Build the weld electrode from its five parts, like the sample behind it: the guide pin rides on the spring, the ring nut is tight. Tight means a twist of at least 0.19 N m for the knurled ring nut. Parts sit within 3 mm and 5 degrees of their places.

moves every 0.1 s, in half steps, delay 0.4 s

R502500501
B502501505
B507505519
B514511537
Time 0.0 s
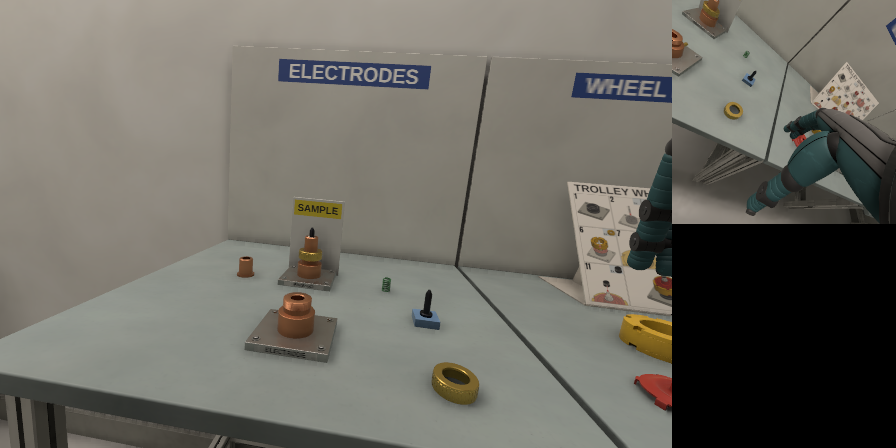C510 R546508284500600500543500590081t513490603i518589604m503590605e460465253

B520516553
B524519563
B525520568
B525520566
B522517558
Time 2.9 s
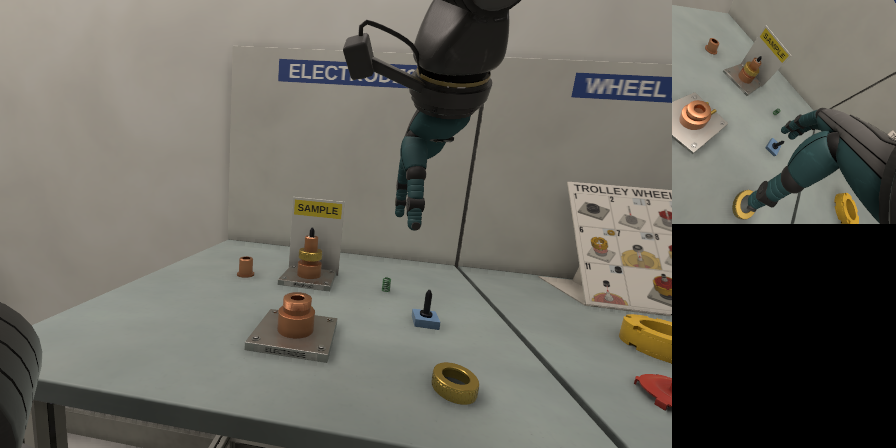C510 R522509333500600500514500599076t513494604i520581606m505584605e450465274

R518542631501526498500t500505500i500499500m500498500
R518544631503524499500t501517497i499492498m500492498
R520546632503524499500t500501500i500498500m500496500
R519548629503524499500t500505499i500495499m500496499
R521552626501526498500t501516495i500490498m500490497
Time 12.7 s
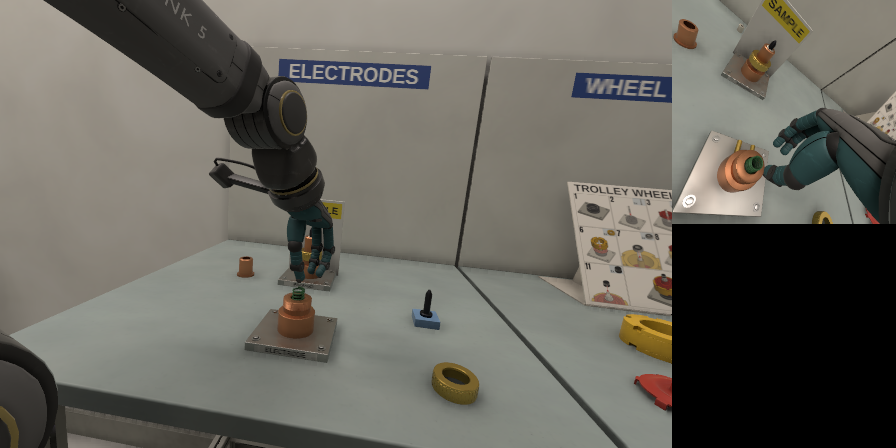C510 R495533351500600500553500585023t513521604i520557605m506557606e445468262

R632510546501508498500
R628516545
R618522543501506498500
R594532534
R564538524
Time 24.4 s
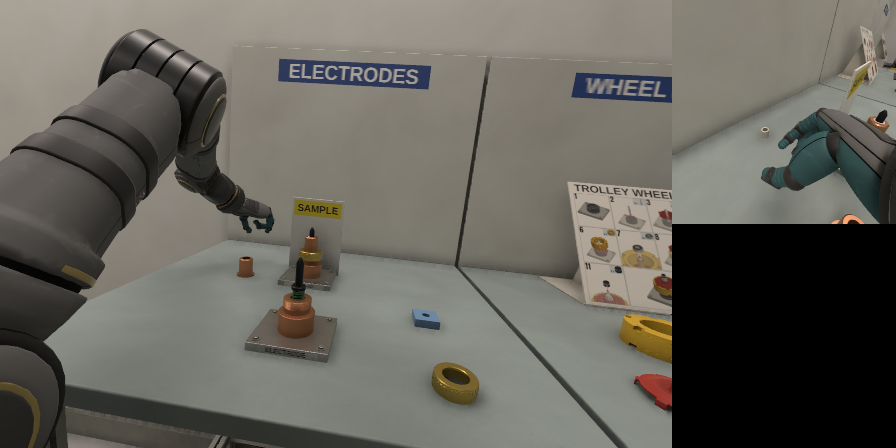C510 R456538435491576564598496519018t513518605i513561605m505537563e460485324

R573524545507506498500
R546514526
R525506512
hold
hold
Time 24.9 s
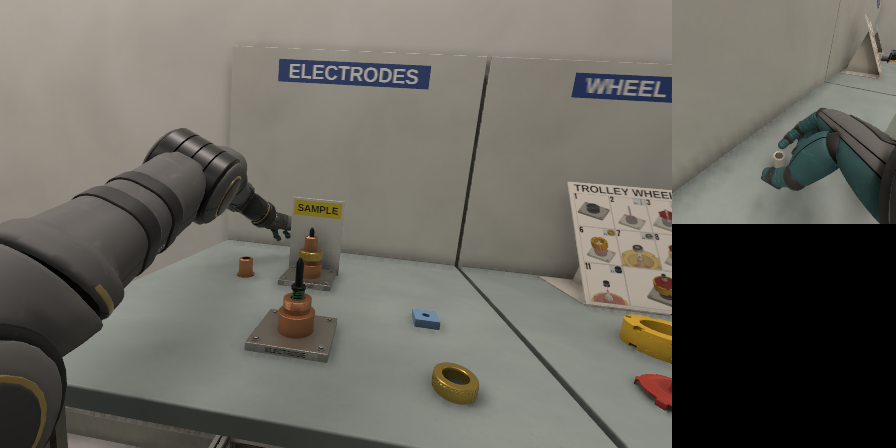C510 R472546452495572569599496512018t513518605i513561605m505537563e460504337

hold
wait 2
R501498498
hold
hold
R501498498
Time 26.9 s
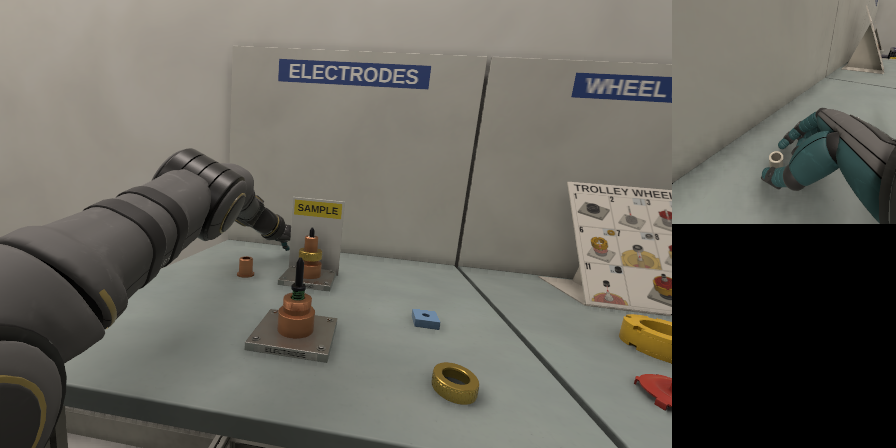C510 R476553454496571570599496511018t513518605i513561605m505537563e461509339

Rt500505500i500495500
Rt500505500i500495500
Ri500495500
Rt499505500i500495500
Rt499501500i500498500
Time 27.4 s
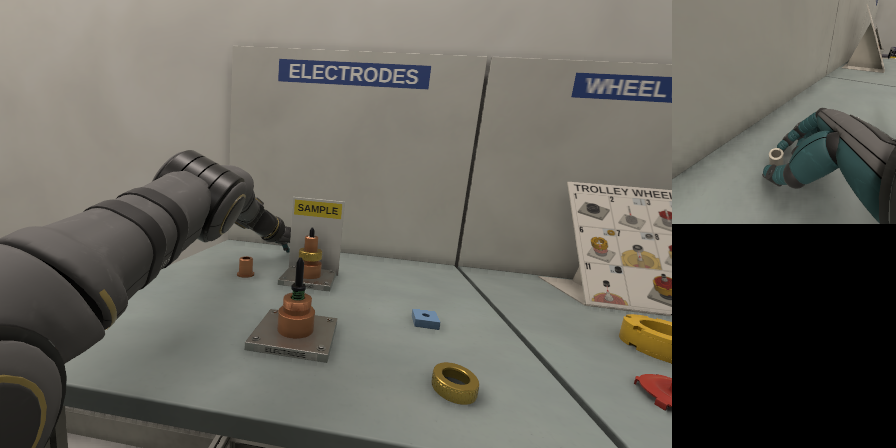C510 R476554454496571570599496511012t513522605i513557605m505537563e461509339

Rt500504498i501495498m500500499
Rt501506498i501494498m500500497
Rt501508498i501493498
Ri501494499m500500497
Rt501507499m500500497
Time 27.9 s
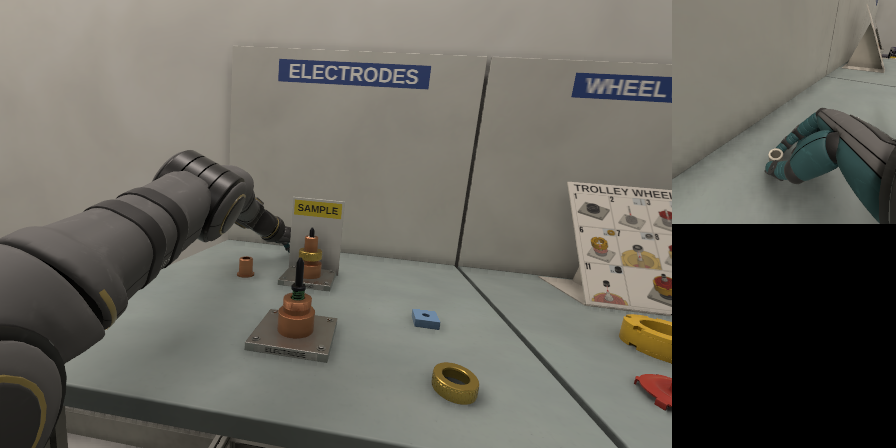C510 R476554454496571570599496511006t513526605i513552606m505537563e461509339

hold
hold
Rm500500498
hold
R497488497
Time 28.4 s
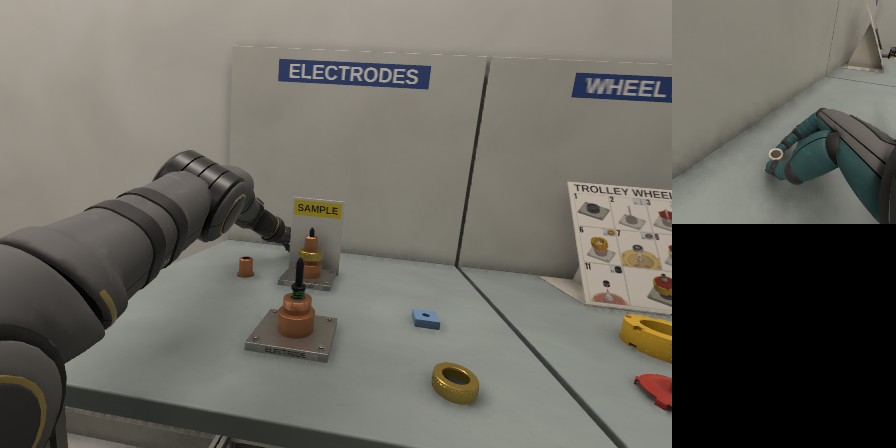C510 R476554454496571570599496511005t513527605i513552606m505537559e461509339

R488468491e503480493
R467448479500506500500e495464485
R440438462501514498500
R418440441500522500500
R412442422500526500500
R424444402500528500500
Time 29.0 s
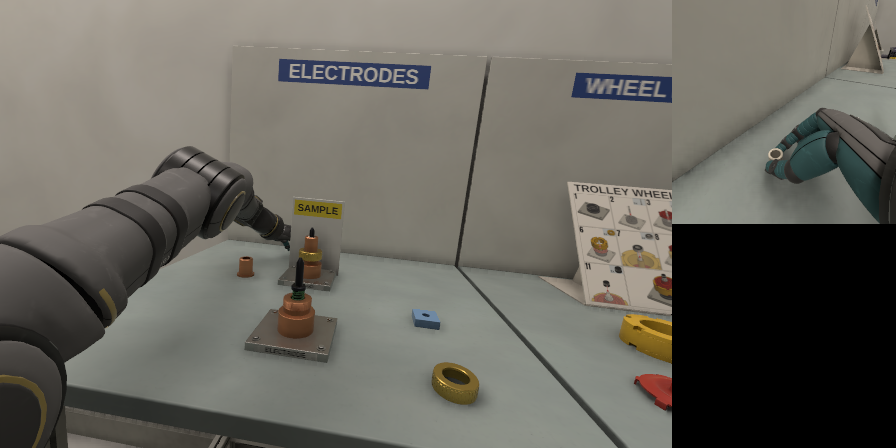C510 R475552453496571570599496511005t513527605i513552606m505537556e461508339

R443446386500528500500
R464450375500528500500
R487452366500528500500e500418427
R507458364498530499500
R521462360497530501500
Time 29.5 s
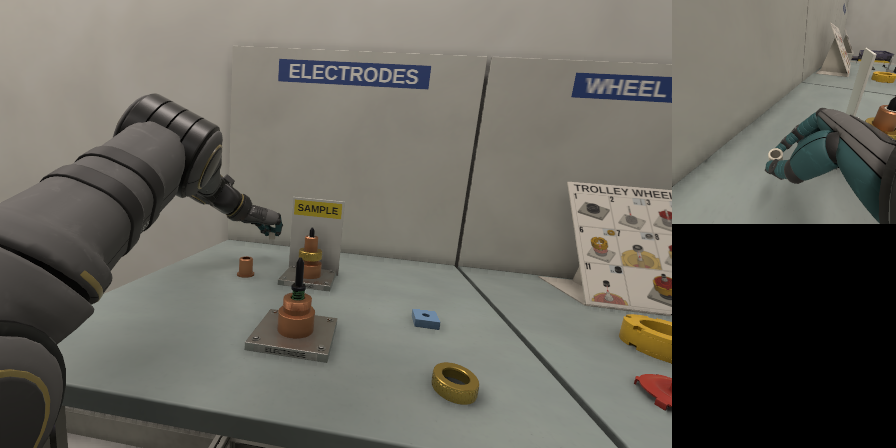C510 R460540439506570571600495496005t513527605i513552606m505537556e455496333

R532466360497530501500
R543468360497530501500
R551470361498532499500
R556472363498532499500
R562474365498532499500
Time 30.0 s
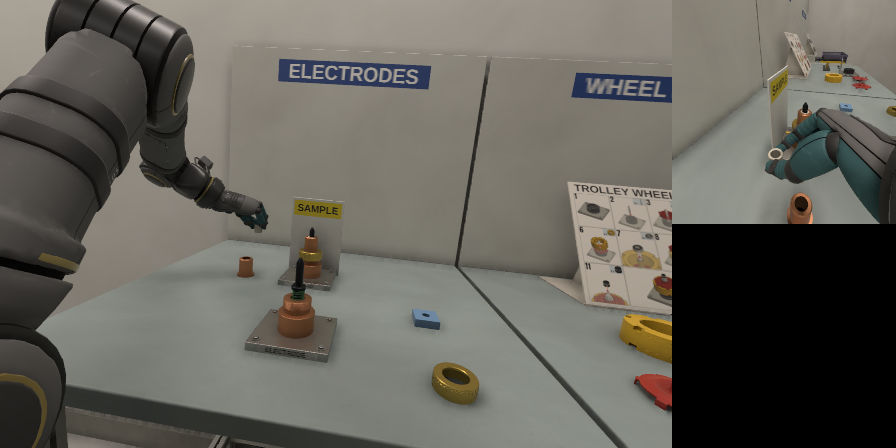C510 R459531413520570569597496477005t513527605i513552606m505537556e455479318

R566478367497530501500
R570478368497530501500
R570480368497530501500
R571480371499530502500
R570484373499530502500
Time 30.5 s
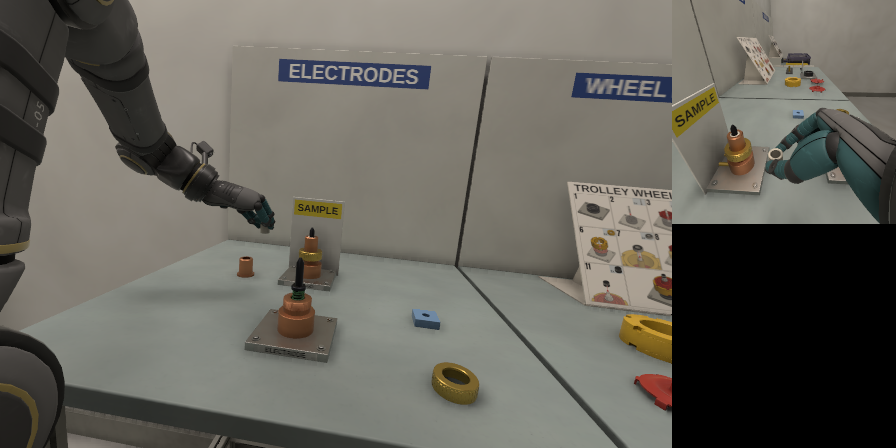C510 R470525385533570563590495458005t513527605i513552606m505537556e453468297

R562494387499526502500
R549510412498518499500
R533518442
R520516471498506499500
hold
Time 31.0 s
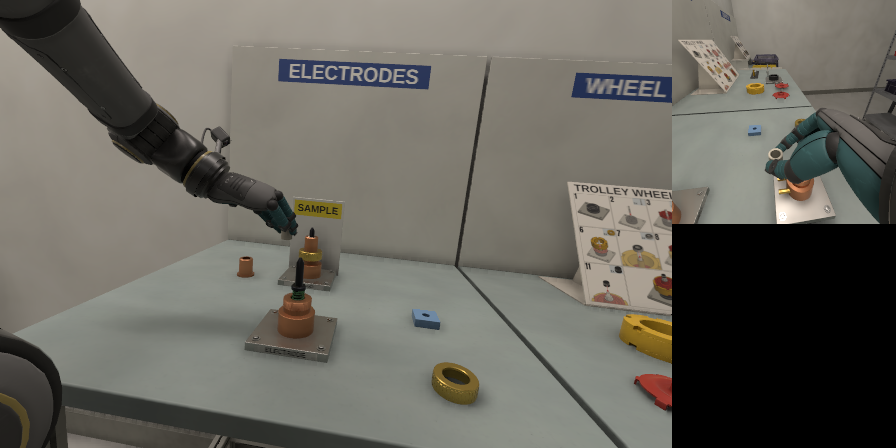C510 R484521358545570556581496441005t513527605i513552606m505537556e446466275

hold
hold
hold
hold
hold
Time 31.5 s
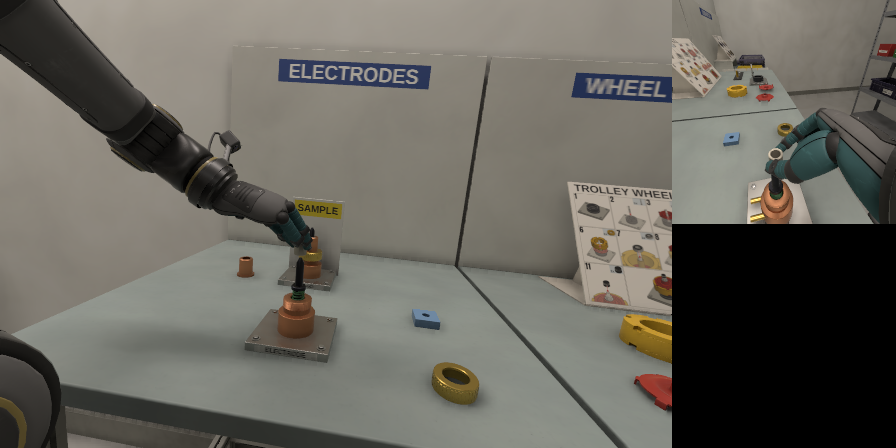C510 R490523349548570552577495436005t513527605i513552606m505537556e443467266

R501500503
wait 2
R503514503
R503528503
R503540503e499496519
R501546503e486498520
R499546502t502506498e462504522
R500546500e447508522
R502534501e453508516
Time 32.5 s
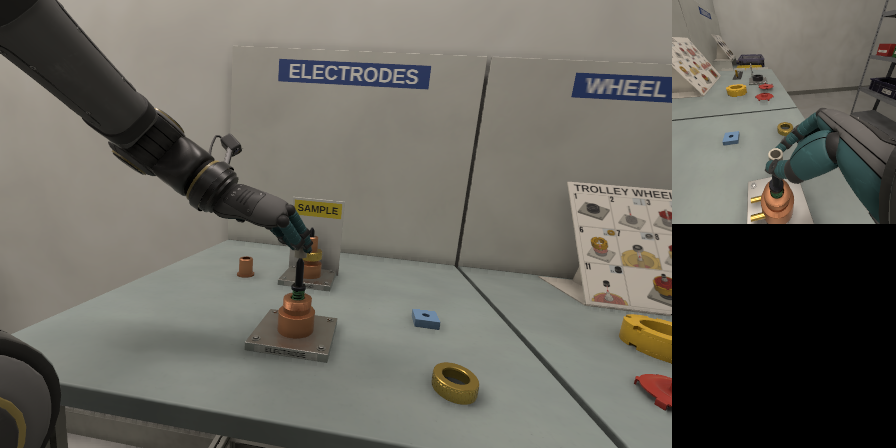C510 R490525349548570552576495436005t513527605i513552606m505537556e443467267

Re472504511
hold
hold
hold
hold
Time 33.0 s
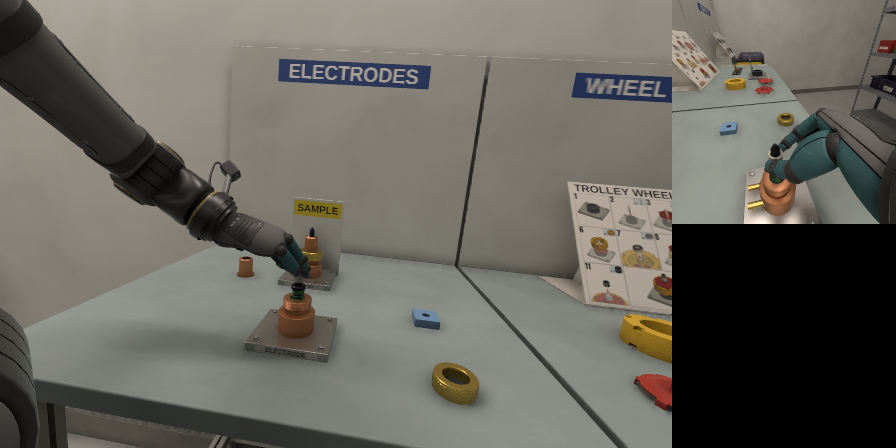C510 R490534349549570552576495436005t514527605i513552606m505537556e437467272

Rt500503499i500497499
Rt499500500i500499500
Rt500499500i500501500
Rt500498500i500502500
Rt501498500i500503500
Rt501497500i500503500
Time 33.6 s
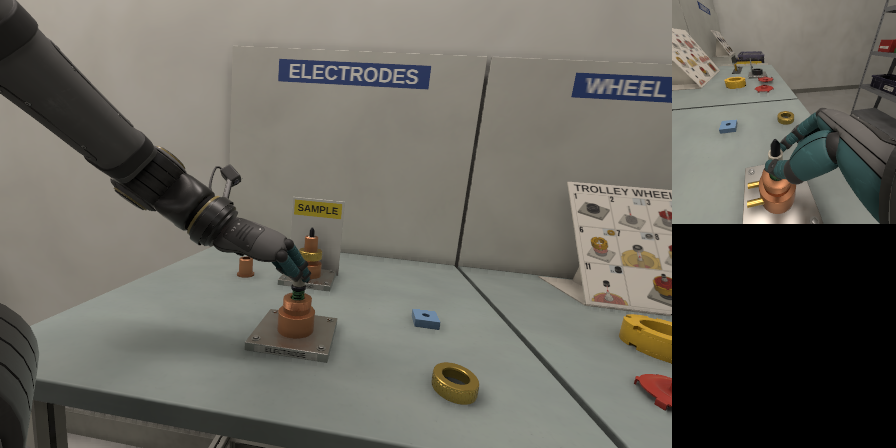C510 R490535349548570552576495436005t514527605i513552606m505537556e435468272

Rt500497500i500504500m500500501
Rt499498500m500500502
Ri500501500m500501503
Rt499500500m500501503
R500490500t499496500i500504500m500500502
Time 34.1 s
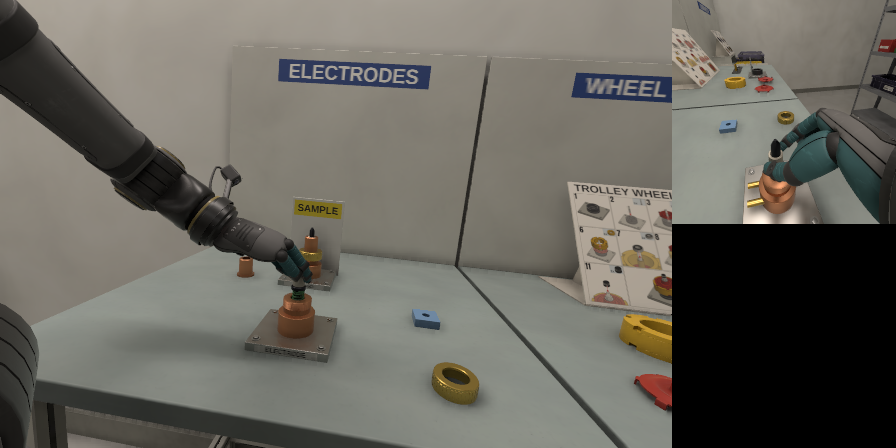C510 R490535349548570552576495436010t515523605i513555606m505537556e435468272

R500474500t499494500i499505500m500500502
R502454501499496502500i499505499
R502438501496488505500m500500502
R504436501495482507500
R504440501495478509500
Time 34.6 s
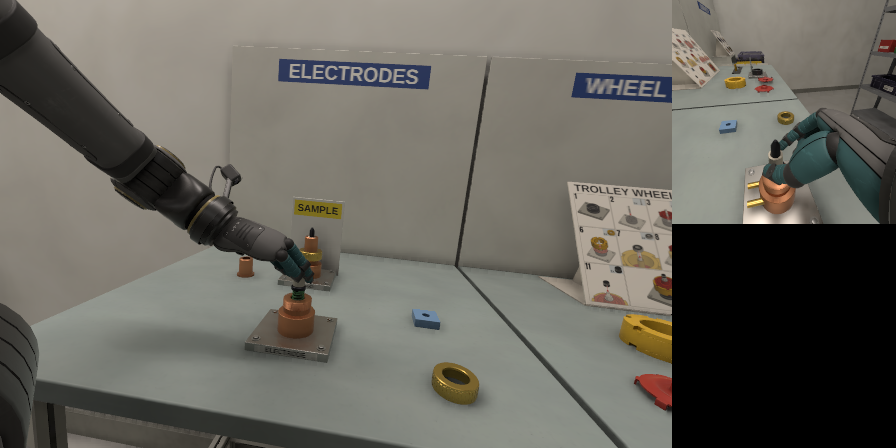C510 R490534349548570552576495436015t513521605i513559606m505537560e435468272

R504456501495482507500m500499501
R504474501496488505500
hold
R502496501
hold
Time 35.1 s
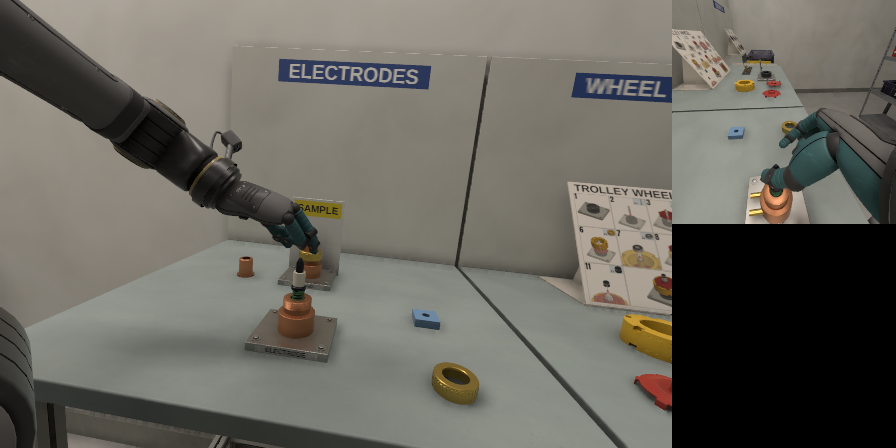C510 R490523349540574554582497443021t513516605i512563605m505537562e431470264

hold
hold
Rt500497500i501504501m500500503
Rt500489501i503513502m499503518
Rt500480500i504520500m498521535
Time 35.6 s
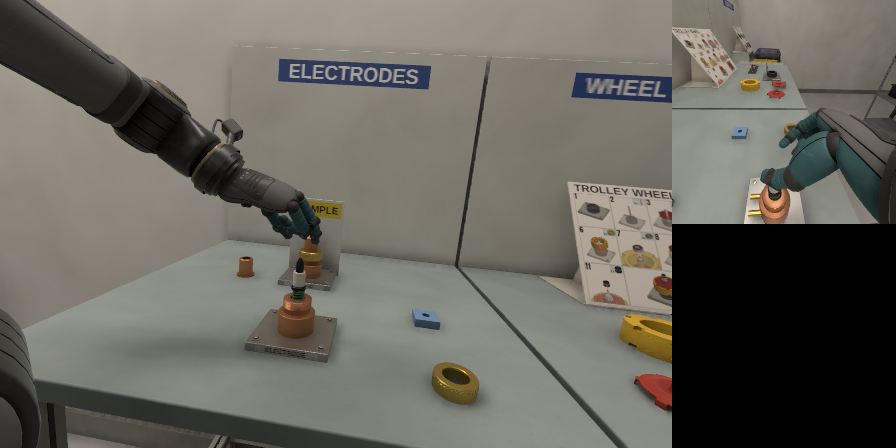C510 R490521349537575555584497446021t513516605i512563605m505536563e431471262

Rt500477498i505518499m499541537
Rt500483498i505514498m501549525
Ri504508498m502533508
Rm501519501
hold
Rm500504500
hold
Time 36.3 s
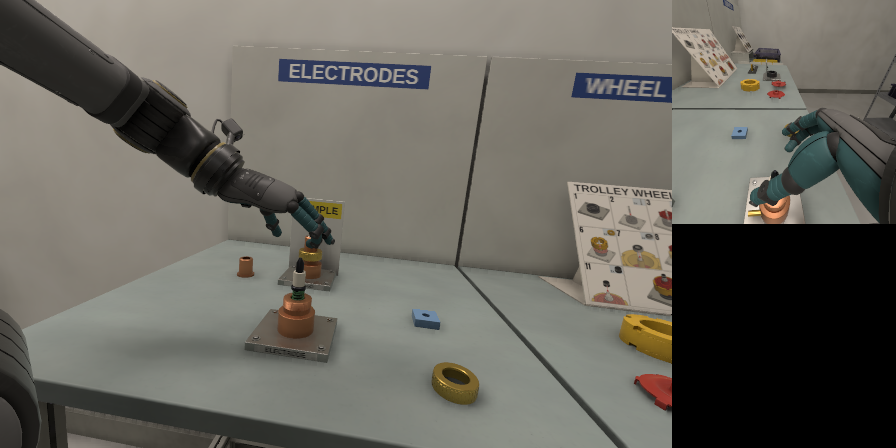C510 R490521349537575555584497446072t513493604i518585605m504571605e431471262

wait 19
R491502524492478503500t500507501i500492501m500497500
R480504548484456509500t500513501i500487501m500491500
R467506569477434510500t500515501i500485501m500488500
R464506578472424511500t500512500i500487500m500488500
R460506583469418508500t500511500i500489500m500488500
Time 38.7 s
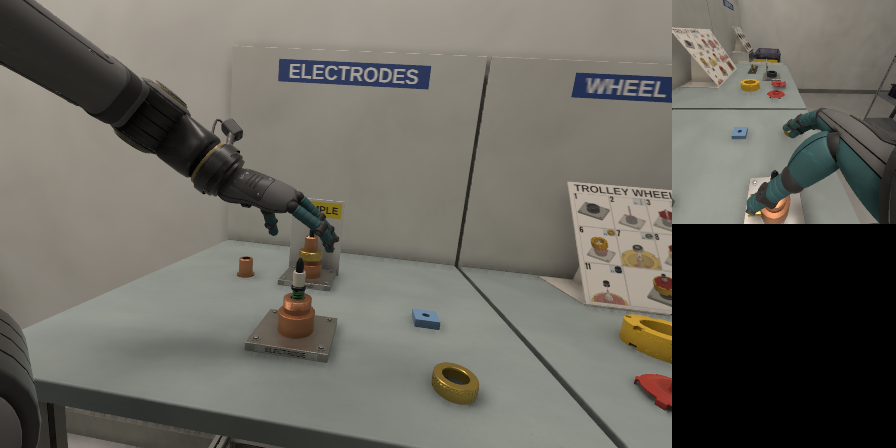C510 R490521349537575555584497446081t513490603i520589604m505590605e431471262

R458506587468416505500t500506500i500495500m500488500
R458506589468416501500t500502500i500499500m500497500
R457506591467416496500t500505500i500497500m500499500
R455506590469416492500t500501500i500498500m500498500
R455508590470414489500t500501500i500499500m500498500
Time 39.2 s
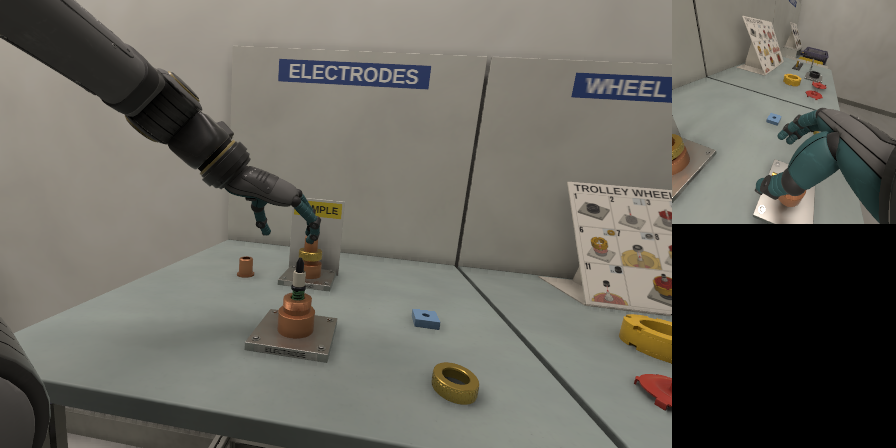C510 R483522361510585552599497484053t513507605i520570605m505575605e437469263

R453510589471414487500t500504500i500497500m500495500
R452512591472414483500t500499500i500499500m501500500
R451514590474416479500t500504500i500498500m500498500
R451518588477416476500t500499500i500501500m500499500
R450524586482418474500
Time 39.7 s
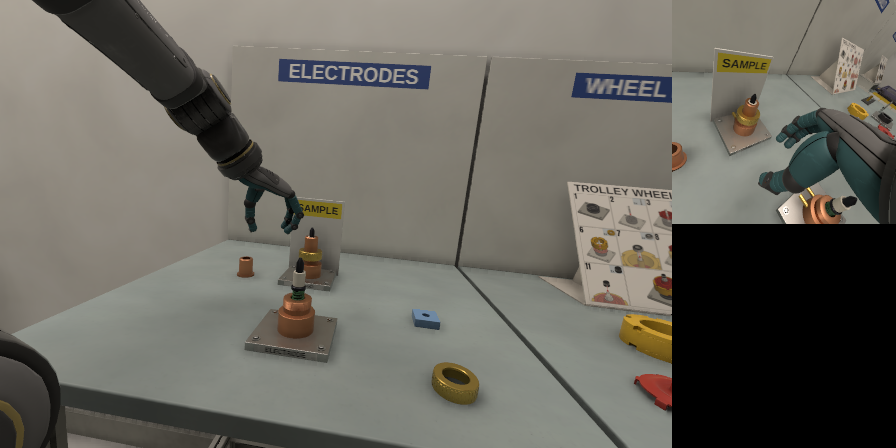C510 R473524378488595530591498542043t513512605i520566605m505568605e447466274

R452534582486422475500t500499500
R453550578492444482500
R458566572495468490500
R469574552
R482572531
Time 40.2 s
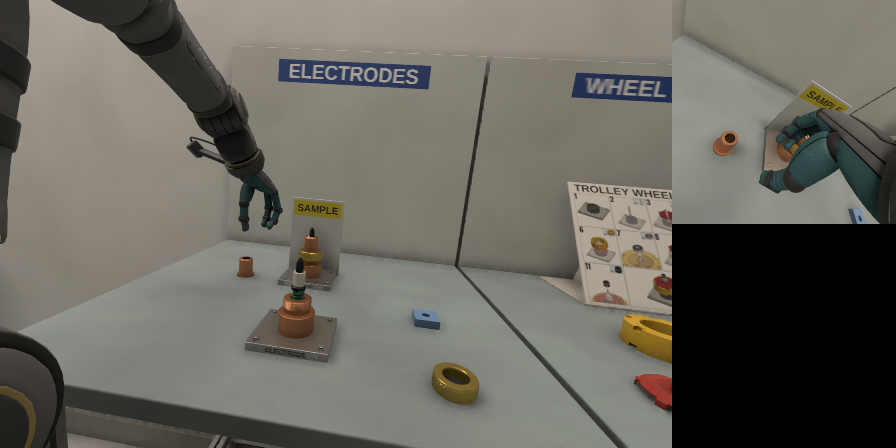C510 R463527395492600505552500586040t513513605i520565605m505566605e454467292

R492550514
hold
hold
hold
hold
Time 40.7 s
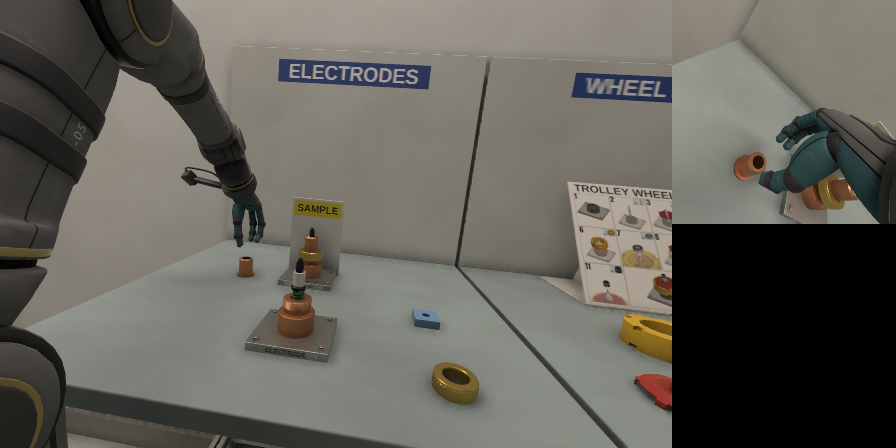C510 R455539408500600499529501596040t513513605i520565605m505566605e456472306

hold
hold
R503500499
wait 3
R501514498
R501528498
R501540498
R503540499
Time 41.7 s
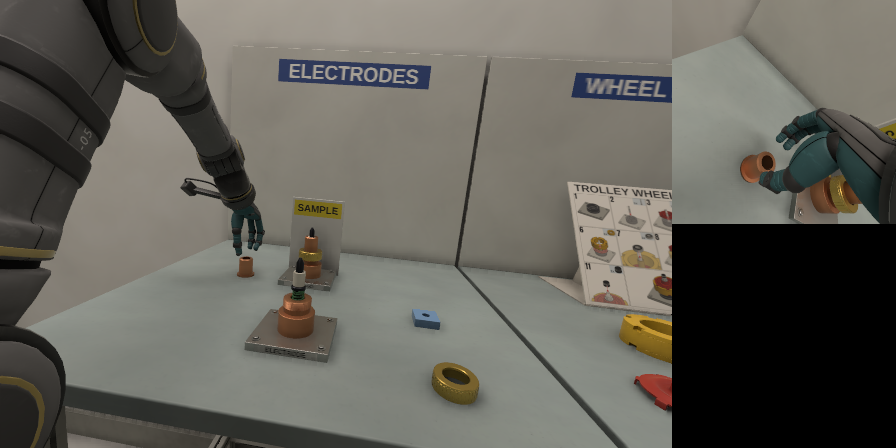C510 R455543408500600500529500596040t513513605i520565605m505566605e456473308

R503530499
hold
hold
Rt500503500i500497500m500497500
Rt500505500i500495500m500495500
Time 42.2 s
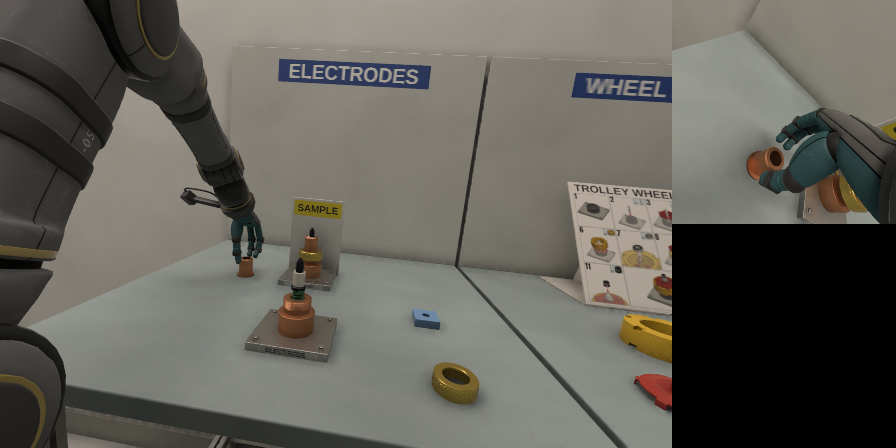C510 R455548408500600500529500596040t513513605i520565605m505566605e456473309

Rt500505500m500495500
Rt500505500i500495500m500495500
Rt500505500i500495500m500495500
Rt500505500i500495500m500495500
Rt500505500i500495500m500495500
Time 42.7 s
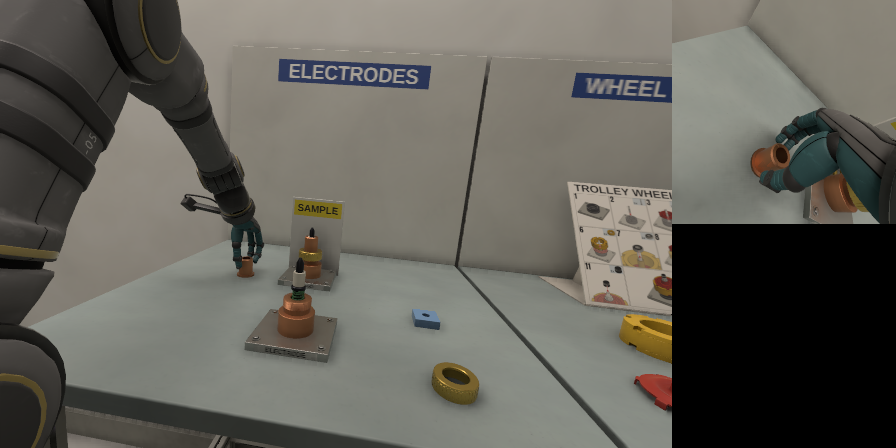C510 R455550408500600500529500596036t513515605i520563605m505563605e456474309

Rt500502500i500499500m500499500
Rt500506498i499498499m500497498
Rt501510497i499496499m500496498
Rt501510497m500495498
Rt500510498i500495499
hold
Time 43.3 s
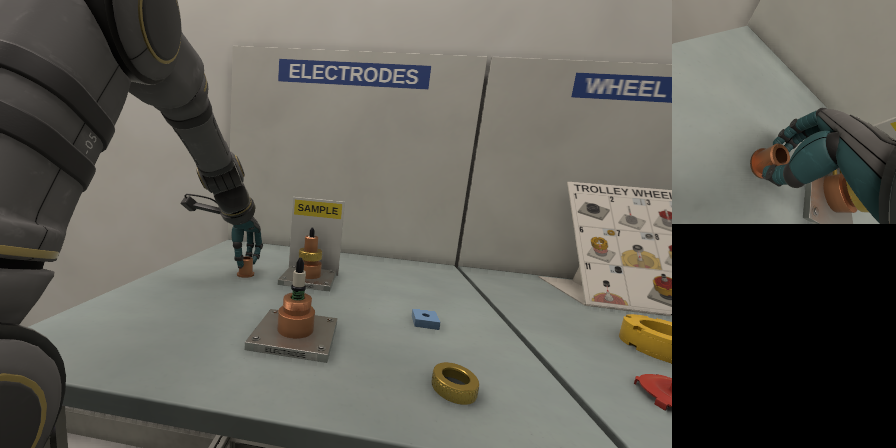C510 R455550408500600500529500596024t513521605i520557605m505557605e456473309

hold
R503474497
R505448491
R516424476500502500500
R525416458500502500500
R538416440
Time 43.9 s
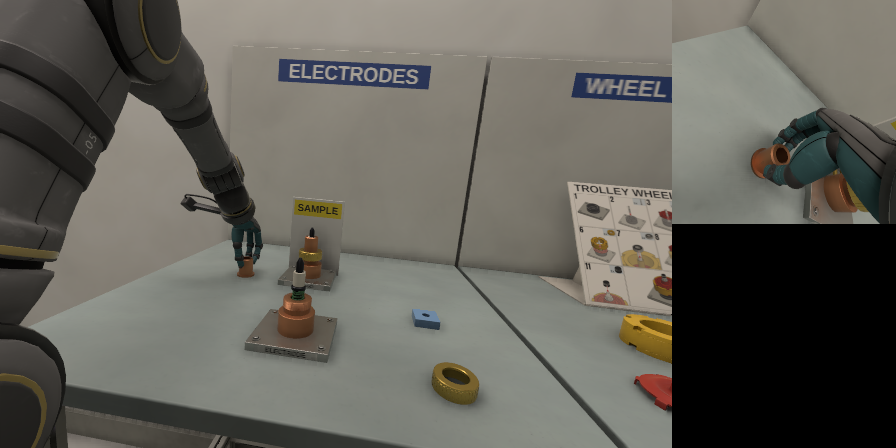C510 R455550408500600500529500596023t513521605i520556605m505557605e456473309

R549422422500502500500
R556430408500504500500
R563438396
R566446388498504499500
R569450385497504501500
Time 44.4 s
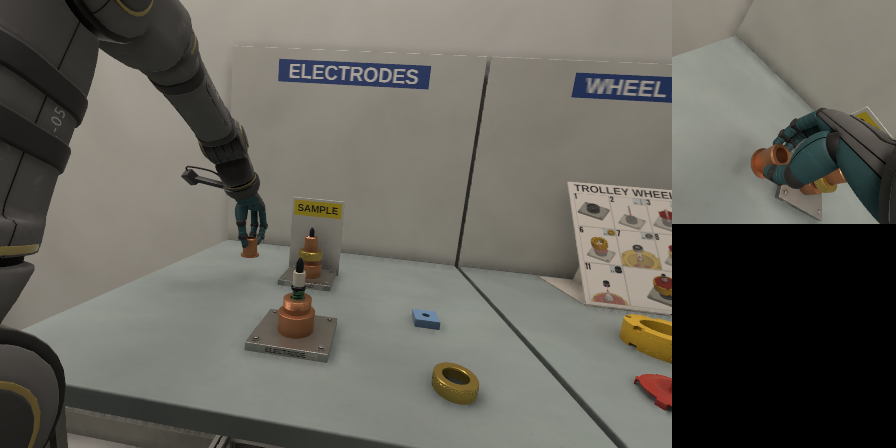C510 R460535401500600500530500595023t513521605i520556605m505557605e456469301

R569454385
R572458384497504501500
R572462384t502510498
R572468384500504500500
R568482389
